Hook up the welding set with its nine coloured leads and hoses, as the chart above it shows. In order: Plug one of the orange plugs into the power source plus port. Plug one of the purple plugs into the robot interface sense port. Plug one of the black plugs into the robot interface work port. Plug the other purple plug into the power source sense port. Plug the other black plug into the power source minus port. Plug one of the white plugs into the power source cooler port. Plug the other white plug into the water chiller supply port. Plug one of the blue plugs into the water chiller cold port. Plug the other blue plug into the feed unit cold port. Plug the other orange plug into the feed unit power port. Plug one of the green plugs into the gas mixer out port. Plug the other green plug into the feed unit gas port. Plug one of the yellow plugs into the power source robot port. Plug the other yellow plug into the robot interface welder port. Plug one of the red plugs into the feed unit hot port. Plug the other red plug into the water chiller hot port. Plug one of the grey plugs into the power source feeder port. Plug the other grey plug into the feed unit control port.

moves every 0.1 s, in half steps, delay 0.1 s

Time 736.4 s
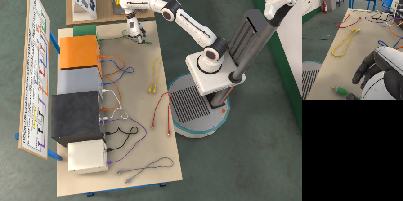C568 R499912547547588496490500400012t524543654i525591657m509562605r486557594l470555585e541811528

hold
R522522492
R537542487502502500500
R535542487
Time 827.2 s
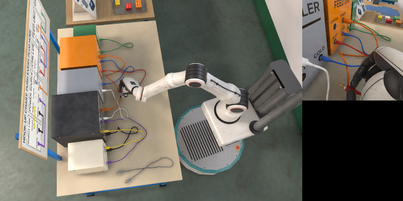C568 R458911437454588493486500599000t526551655i526579657m509564589r485561579l469560572e563778400

R453498489t502516492i503486492
R460490484t502518491i503484491
R471484480t502516492i503486492
R483484482t501517491i503484491
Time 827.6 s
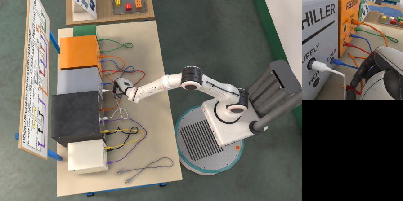C568 R447911435454588493486500599000t526552655i526579657m509564589r485561579l469560572e559784399

R493490486t500512494i502488494m500501499r500501499
R497494493t500511495i502489495
Ri502490495
hold
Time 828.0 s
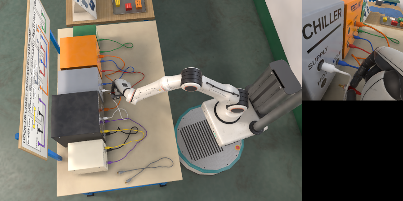C568 R445909433454588494486500599000t525552655i526579657m509565588r485562579l469560572e558784398

Rm500499501
hold
hold
hold
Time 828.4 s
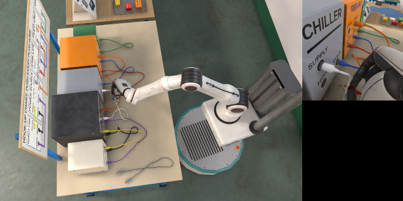C568 R445909433454588494486500599000t525552655i526579657m509564589r485562579l469560572e558784398

hold
R504496501
hold
hold
hold
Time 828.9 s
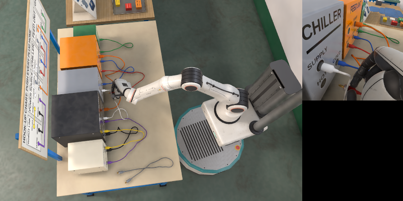C568 R445909433454588494486500599000t525552655i526579657m509564589r485562579l469560572e559784398

hold
R477504491502500492500
R456508485503500486500
R456506485500500490500t501513494i502488494r500499500
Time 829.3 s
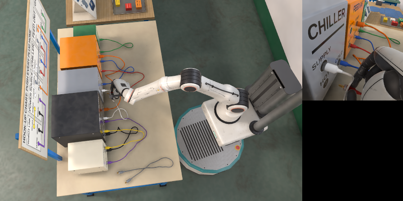C568 R442910432457590494486500599000t524552655i526579657m509564589r485562579l469560572e557785397

R473500493t502515492i503486492
R489496496t502517492i503484491
Rt502516492r500501500
Rt501511494i502489494m500501499r500501499
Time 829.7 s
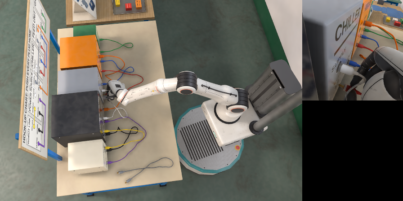C568 R436911431460591494486501599000t524552655i526579657m509564589r485561579l469560572e554791397

Rt501510495
hold
hold
R498496500503500496500
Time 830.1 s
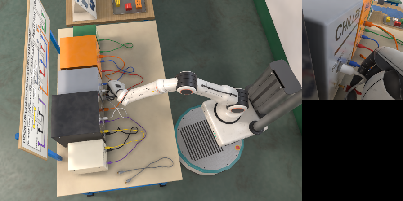C568 R436911431459591494486500599000t524552655i526579657m509565588r486562579l469560572e554791396

R494496499503500495500
R492498498501500496500t501512494i502489494m500499501
R492498498t501511495i502490495
hold
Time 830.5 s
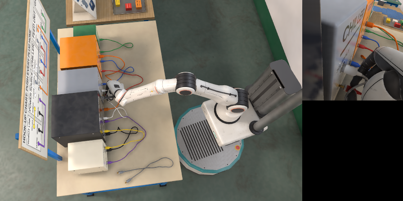C568 R435910431462592495486500599000t524552655i526579657m509564588r486562579l469560572e553793396

Rt502512494i503488494r500499500
R500498498t502514493i503486492
Rt502516492i503484491
Rt502518490i502482489
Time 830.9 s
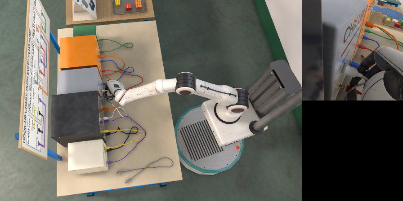C568 R435911431462592495486500599000t524552655i527579657m509564589r486561579l469560572e553793396

Rt503520489i503480488r500501500
R499496496t503521488i501479487
R496496491
R495494493t504521489
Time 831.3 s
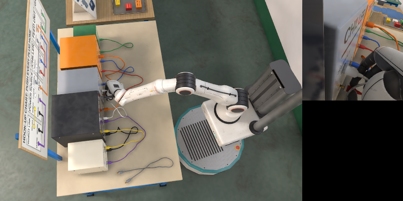C568 R435910431462592495486500599000t523553655i527580658m509564589r486561579l469560572e553793396

R493494495500500502500t504520490i504480488
R491494494499500504500t505521489i505479487
R491494492499500504500
R491494492499500504500i505478486
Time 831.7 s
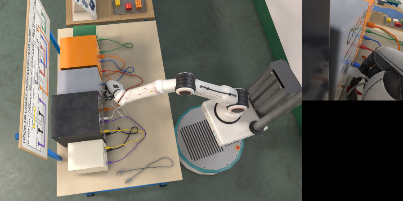C568 R433910430460592494487500599000t523553656i526580658m509564589r486562579l469560572e552794396

R487494493
R485494493
R483494493
R482494490
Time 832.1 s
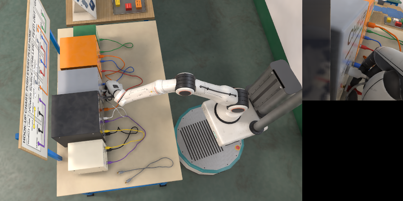C568 R432910430459591494487500599000t522553655i526580658m509564589r486562579l469560572e552795396

hold
R502500500500500500500
hold
hold
